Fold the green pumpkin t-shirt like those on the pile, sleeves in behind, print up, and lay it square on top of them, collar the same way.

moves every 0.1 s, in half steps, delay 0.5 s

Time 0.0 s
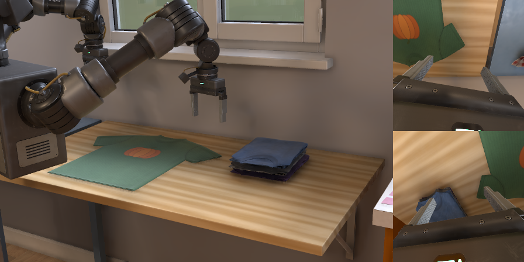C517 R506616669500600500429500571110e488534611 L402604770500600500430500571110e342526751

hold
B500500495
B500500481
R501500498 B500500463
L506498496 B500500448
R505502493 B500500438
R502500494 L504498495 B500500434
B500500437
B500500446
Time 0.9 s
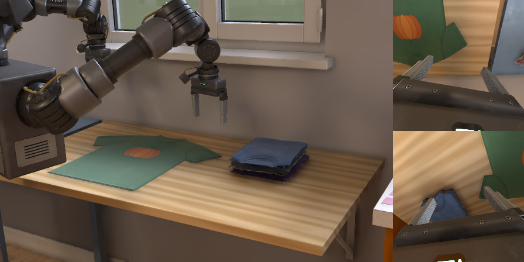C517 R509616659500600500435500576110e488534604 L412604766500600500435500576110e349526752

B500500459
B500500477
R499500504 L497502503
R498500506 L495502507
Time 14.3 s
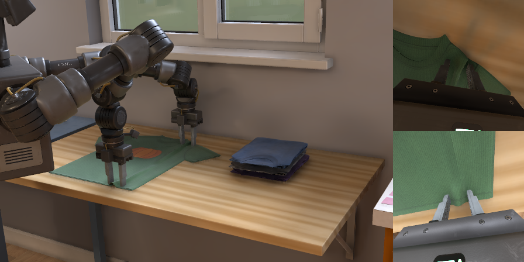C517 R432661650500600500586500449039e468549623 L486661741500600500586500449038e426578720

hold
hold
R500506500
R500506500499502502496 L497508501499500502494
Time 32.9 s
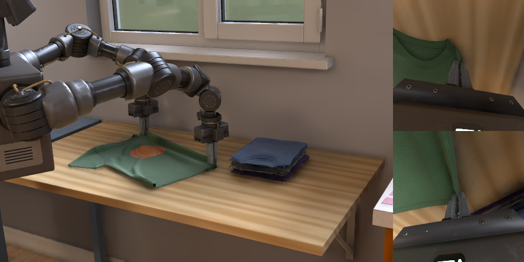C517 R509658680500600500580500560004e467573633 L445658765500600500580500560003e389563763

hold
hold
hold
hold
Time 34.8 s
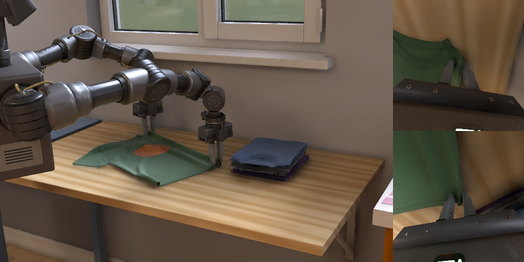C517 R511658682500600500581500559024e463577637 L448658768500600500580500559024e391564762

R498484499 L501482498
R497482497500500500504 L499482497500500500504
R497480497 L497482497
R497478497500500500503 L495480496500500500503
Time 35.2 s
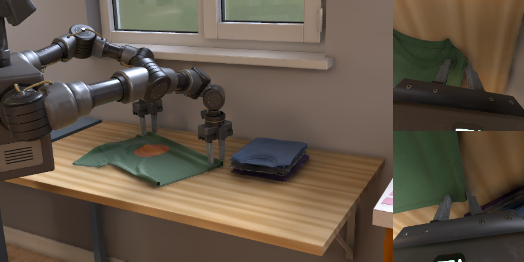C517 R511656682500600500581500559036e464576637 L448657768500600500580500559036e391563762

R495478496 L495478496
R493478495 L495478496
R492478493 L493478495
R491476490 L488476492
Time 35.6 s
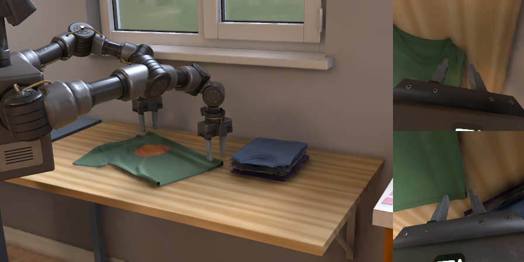C517 R511653682500600500581500559044e464573636 L448653767500600500580500559044e390561762

R485472484 L482472485
R472470477500500500503 L474470478500500500503
R464468470 L465468468
R457468465 L460468464
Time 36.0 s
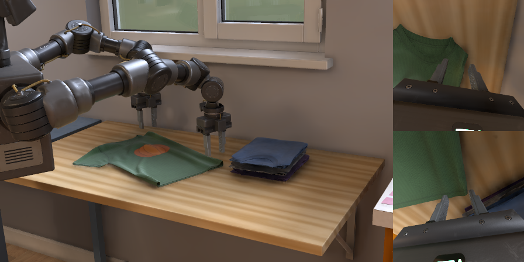C517 R510649681500600500581500559047e465568634 L447649767500600500580500559047e389558762

R453472460 L453472460
R453476460 L453478460
R453482460 L453484460
R455486460 L456486463
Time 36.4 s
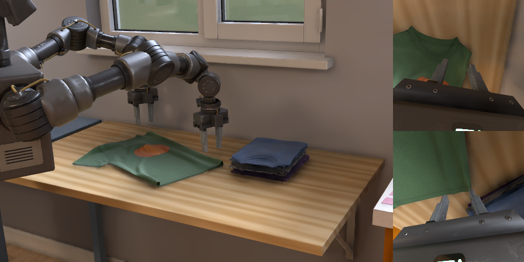C517 R506644678501600500581500559050e470559626 L443644764500600500580500559050e383555764

R456492463 L456492463e469488508
R458494464 L458494464e473480503
R457496465 L458496464e475476499
R460496464 L459496466e476482502
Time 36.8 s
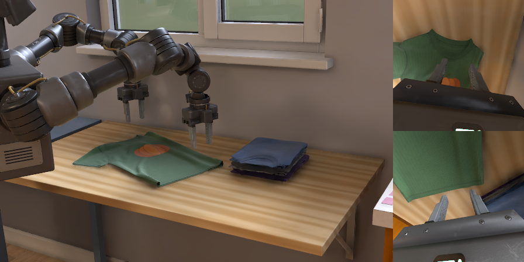C517 R496638670501600500581499559050e475551614 L433638755501600501580499559050e375552767

R459498466 L459496466
R463498468 L461496467
R462498469 L463500468
R466498471 L466500471
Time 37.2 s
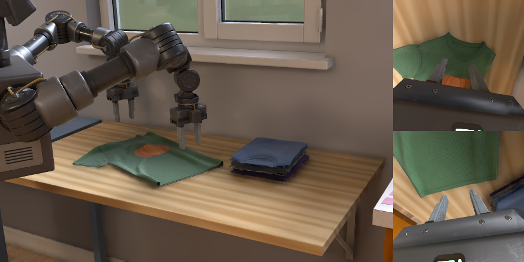C517 R487637663501600500581499559050e478548605 L424637748500600500580499559050e370549769

R468500471 L469498474
R473500475 L472498477
R484500486 L484500486
hold
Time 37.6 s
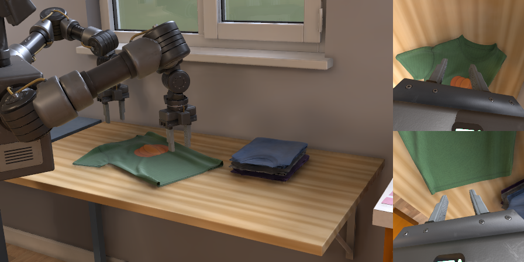C517 R481637657501600500581499559050e480547599 L417637743500600500580499559050e366547770

L500500500
hold
hold
R498504499 L500504500
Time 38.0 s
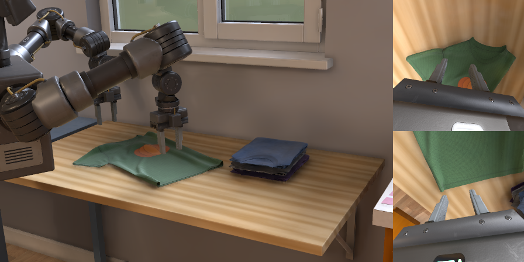C517 R475636653501600500581500559050e481546595 L411636738500600500580500559050e364547770

R498510499 L500512500
R499520502 L500520500
R499524502 L500524500
R499528502 L500528500
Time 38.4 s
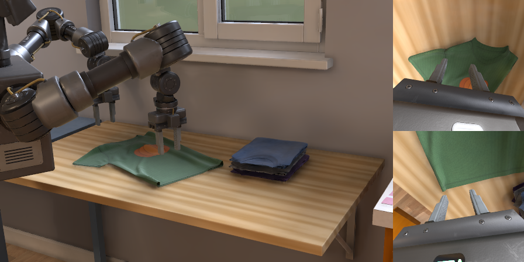C517 R474637652500600500581500559050e481546595 L411637738500600500580500559050e364547770

R499530502 L500530500
R499534502 L498532499e511514500
R499536504 L498536499
R499536504 L500536500
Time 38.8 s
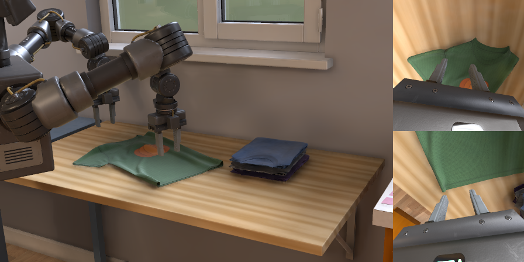C517 R474640653500600500581500559050e482548596 L411640738500600500580500559050e365549771

R497536503 L500536500
R499534502 L500534500
R499534502 L500534500
R499532502 L500532500
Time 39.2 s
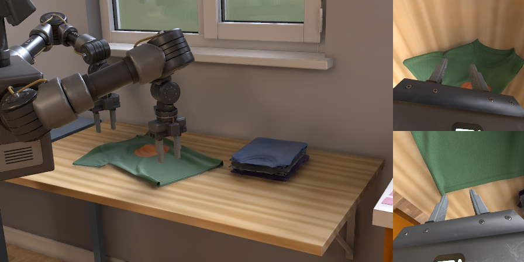C517 R474645653500600500581500559050e483553598 L411645738500600500580500559050e367553771

R497530501 L498530499
R497524501 L498524499
R499520502 L498520499
R500512500 L500512500
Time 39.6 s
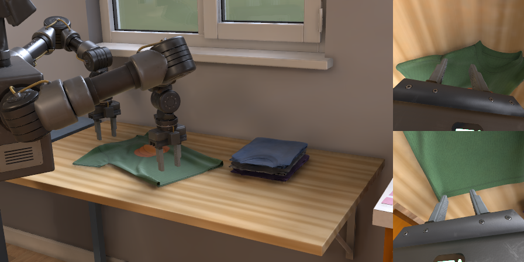C517 R474652654500600500581500559050e484558599 L411652738500600500580500559050e368557772

R500506500
hold
hold
hold
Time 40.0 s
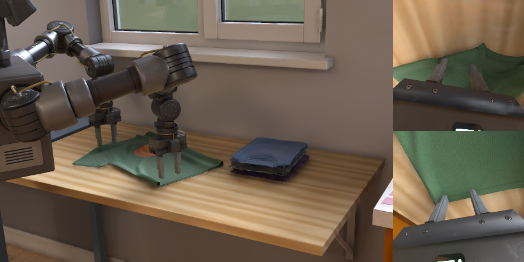C517 R474658654500600500581500559050e484562601 L411658738500600500580500559050e370561772

R500500500 L500502500
R500502500 L500504500
R500506500 L500506500
R500506500
R501506498 L501504498
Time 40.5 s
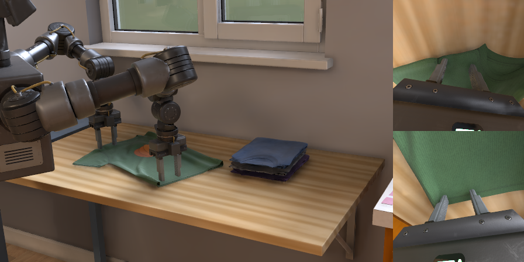C517 R474659654500600500581500559050e484562601 L411659738500600500580500559050e370561773

R501506498 L501506498
R500506500 L500506500
R500506500 L500506500
R500506500 L500506500
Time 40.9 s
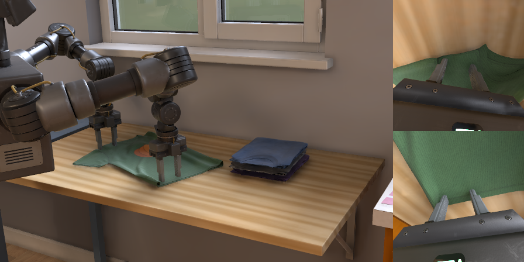C517 R474660654500600500581500559050e484563601 L411660738500600500580500559050e370562773

R500506500
R500506500
hold
hold
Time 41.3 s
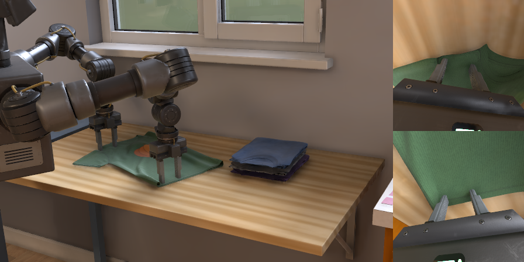C517 R474661654500600500581500559050e484564601 L411661738500600500580500559050e370563773

R500506500500500500492 L500506500500500500492
hold
L500504500
R500506500499500502503
L499506502500500500503
hold
R500506500500498500492 L500504500500500500497
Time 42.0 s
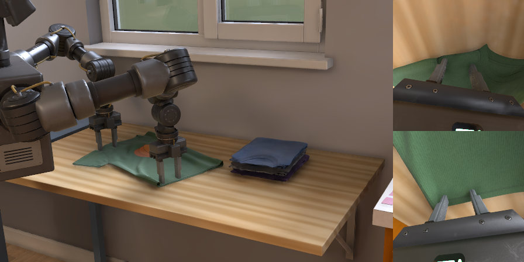C517 R474661654501600500581500559049e484564601 L411661738500600500580500559050e370563773

hold
L500506500
hold
R500504500500500500503
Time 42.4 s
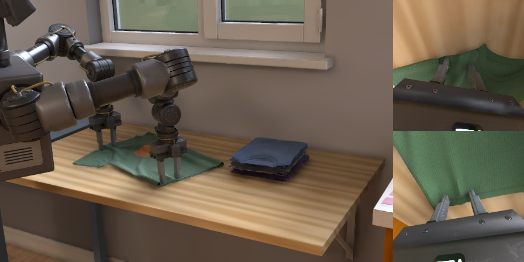C517 R474661654500600500581500559045e484564601 L411661738501600500580500559045e370563773

R500506500
R500506500500500500494 L499506502499500502493
hold
hold
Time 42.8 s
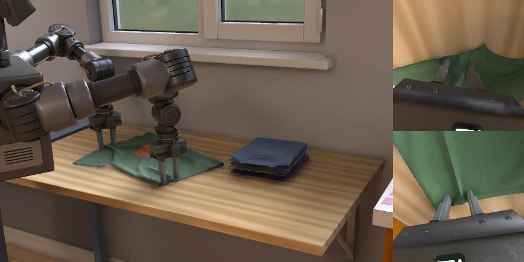C517 R474661654500600500580500560037e484564601 L411661738501600500580500559040e370563773

hold
R500506500500500500496 L499504502500500500496
L500506500
hold
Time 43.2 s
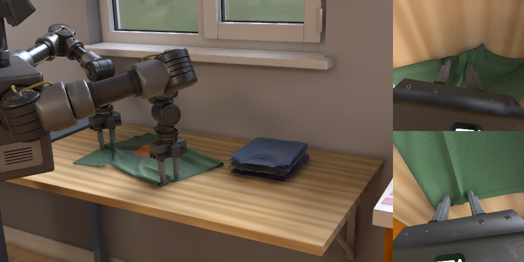C517 R474661654500600500580500560040e484564601 L411661738500600500580500559033e370563773

hold
R500506500499500502494 L498506499500500500494
hold
L499506502
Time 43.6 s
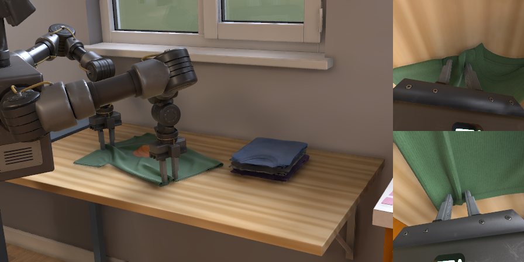C517 R473661654500600500580500560029e484564601 L411661738500600500581500559029e370563773

hold
R500506500500500500495 L499506502499500502496
hold
hold
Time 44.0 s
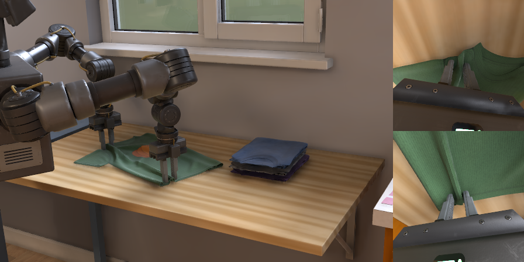C517 R473661654500600500580500560023e484564601 L411661738501600500581499559023e370563773

hold
R500506500500500500494 L500506500502498501494
hold
L498506499500500500500
hold
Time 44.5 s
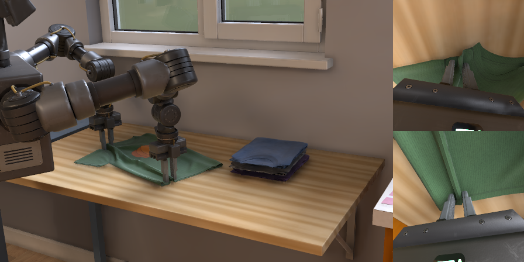C517 R473661654500600500580500560019e484564601 L411661738500600500581500559019e370563773

R500506500500500500496 L499506502500500500496
hold
R501506498500500500497 L500506500499500502497
hold
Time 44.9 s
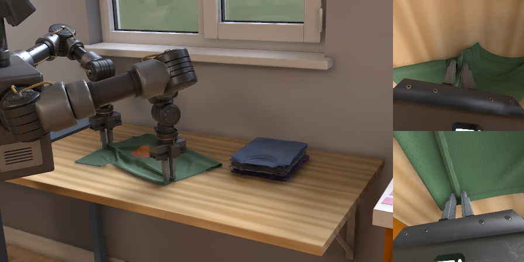C517 R473661654500600500580500559013e484564601 L411661738500600500580500560013e371563773

hold
hold
hold
hold
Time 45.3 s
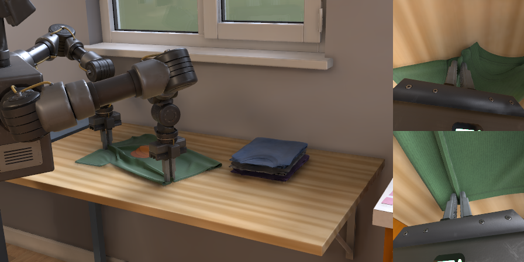C517 R473661654500600500580499559004e485564601 L411661738500600500580500560005e370563773

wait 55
R500508500499500502497 L500504500500500500497
hold
hold
R501508498498500499504 L500506500500500500504
hold
hold
hold
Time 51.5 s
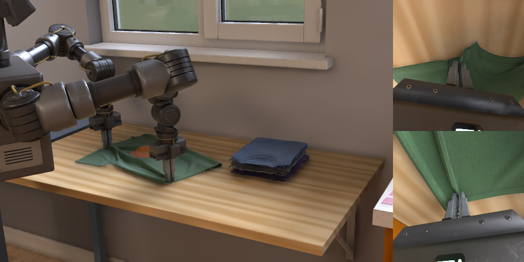C517 R473661654500600500580500559004e485564601 L411661738500600500580500560004e370563773

hold
hold
R503504499 L499502502
R503500499 L499498502
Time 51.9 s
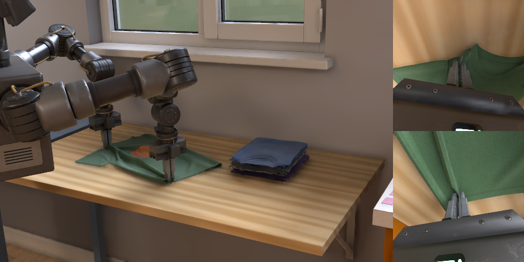C517 R473661654500600500580500559004e484564601 L411661738501600500580499560004e370563773

R504496501500500500500 L501494503
R504492501 L501490503
R504486501503500499500 L503484503503500499500
R503482503 L506482502
R505480504503500497500 L508480503503500497500
R507478505501500496500 L507478505501500496500
R509476505502500494500 L508476507504500495500
R510472508504500495500 L508474507504500495500
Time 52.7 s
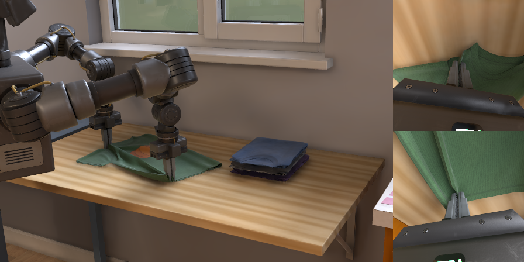C517 R474660654500600500580500559004e484563600 L411660738500600500580500560004e370562773

R512470508504500495500 L512472508504500495500
R514468509505500493500 L513468511505500493500
R517466512507500492500 L517464512507500492500
R518464515508500490500 L518464515508500490500
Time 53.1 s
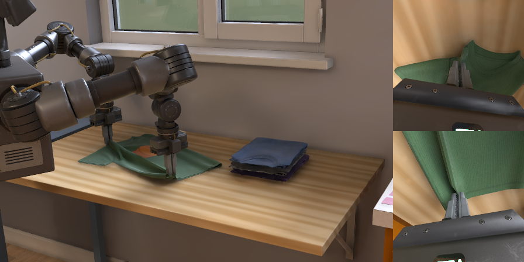C517 R475655655503600502580496559004e484560600 L413655739503600502580496559004e369559772

R521460518508500488500 L524460517508500488500
R525460520509500486500 L525460520511500487500e489472496
R528458523512500485500 L527458520512500485500
R531458522512500485500 L529458521512500485500
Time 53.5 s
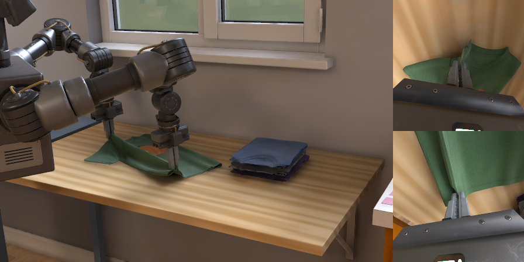C517 R478650657507600505580492559004e483555599 L415650741507600505580492559004e367556772

R531458522512500485500 L530458523512500485500
R532460524512500485500 L532460524512500485500
R532464524511500487500 L532464524511500487500
R532468524509500486500 L534468525511500487500
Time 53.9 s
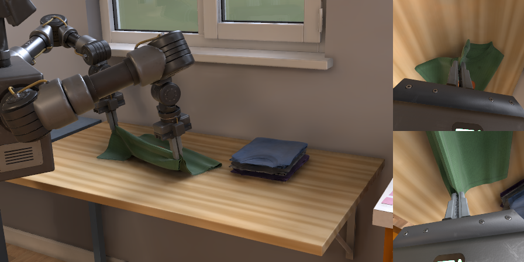C517 R483641661516598511579480558004e482550597 L420641745516598512579480558004e365551771

R534470525509500486500 L534468525511500487500
R533472527509500486500 L533470527508500488500
R535472527510500489500 L533472527508500488500
R535472527508500488500 L535474527508500488500e499490496
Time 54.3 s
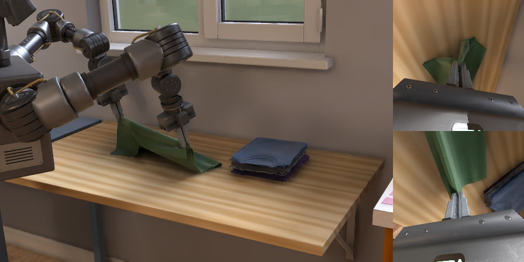C517 R488634665524595518577470557004e481546596 L426634749524595518577470557004e363548771

R535474525508500488500 L535476525508500488500
R535476527508500490500 L537476528508500490500
R535480525508500490500 L535480527508500490500
R535482527507500492500 L535482527507500492500
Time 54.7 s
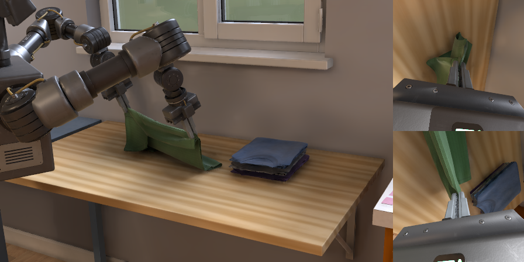C517 R495628670532592523574460555004e480545597 L432628754532592523574460555004e363547770

R534486525505500491500 L533484527507500492500
R534488525505500493500e493498513 L532486524505500493500
R531490522505500493500 L531488522505500493500
R529490521504500495500 L528490523504500495500
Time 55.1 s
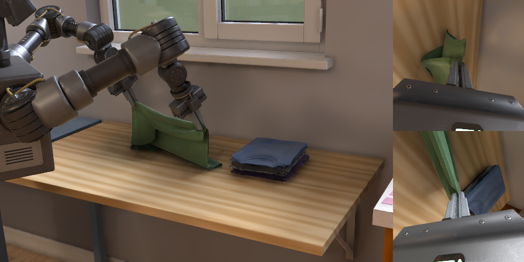C517 R502623675538588528571453552004e479544598 L439623759538588528571453552004e364546769

R529492521504500495500 L529492521504500495500
R527494520503500497500 L527494520
R525494520503500497500 L526494518503500497500
R522494516 L521494518503500497500e510496495
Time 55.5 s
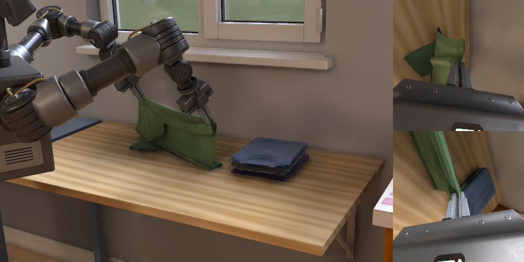C517 R509621680542585531568447551004e478544600 L446620764542585531568447551004e365546769

R520494516503500497500 L520494516
R519496513 L518496515501500496500
R517496512 L517498512
R513498511501500498500 L513498511
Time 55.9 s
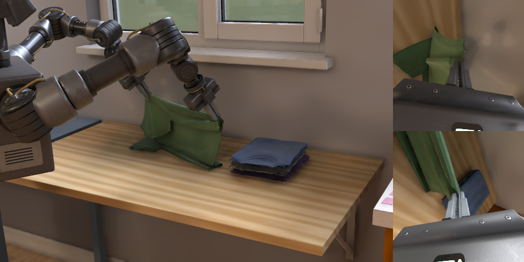C517 R515619685545583533567445549004e478545603 L452619768545583533567445549004e367547769

R511498510 L512498508
R509500505 L509498505
R506500502
hold
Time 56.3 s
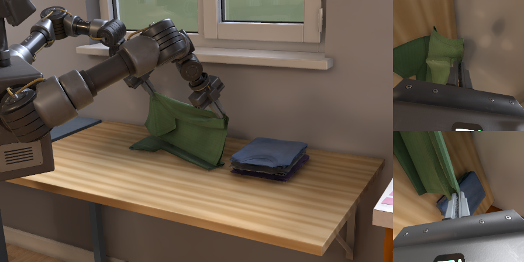C517 R519619687546582534566443549004e477546605 L456618771546582534566443549004e369547768

R500498500
hold
hold
hold
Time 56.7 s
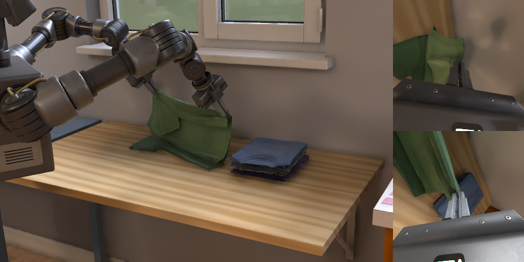C517 R520618689546582534566443549004e477547607 L458618772546582534566443549004e370547768

hold
hold
hold
hold
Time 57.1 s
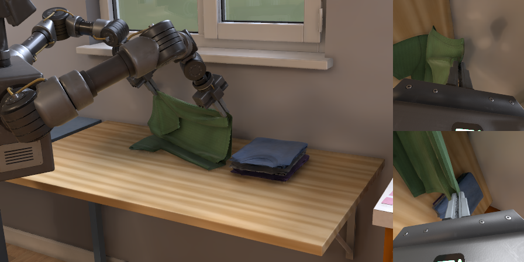C517 R520618689546582534566443549004e477547607 L458618772546582534566443549004e370547768

hold
hold
hold
hold
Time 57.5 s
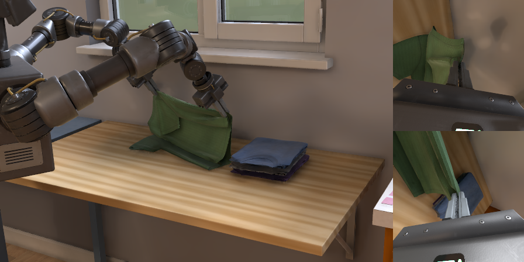C517 R520618689546582534566443549004e477547607 L458618772546582534566443549004e370547768

hold
hold
L500500500
hold
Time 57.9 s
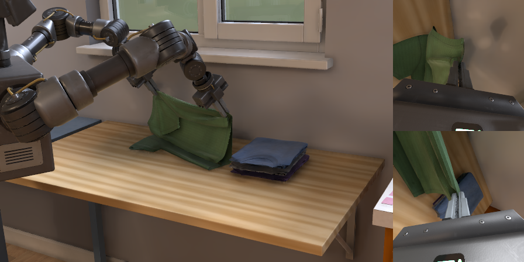C517 R520618689546582534566443549004e477547607 L458618772546582534566443549004e370547768

hold
R497502497 L497502497
R492502493 L494504494
R489504490 L490504492
R487504489 L488504492
R486506491 L485506488
R484508490 L485508488
R485510488 L483510488
R484510486 L483510488
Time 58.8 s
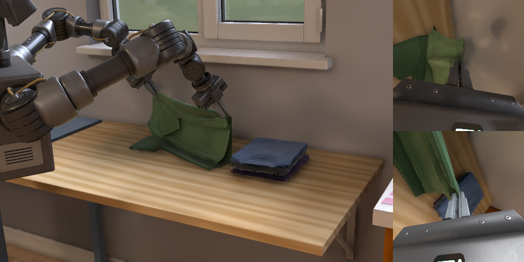C517 R519619688546582534566443549004e477547605 L457619772546582534566443549004e369547768

R482510485 L482510485
R482512485 L482512485
R481514487 L482514485
R479516486 L482516485
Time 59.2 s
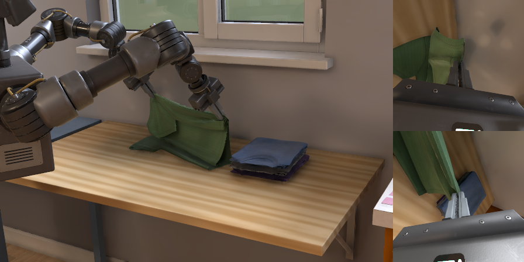C517 R516621685546582534566443549004e478547604 L454621769546582534566443549004e368548769

R480516484 L480516484
R481518482 L480518484
R481520482 L480518484e497500501
R480520484 L480520484
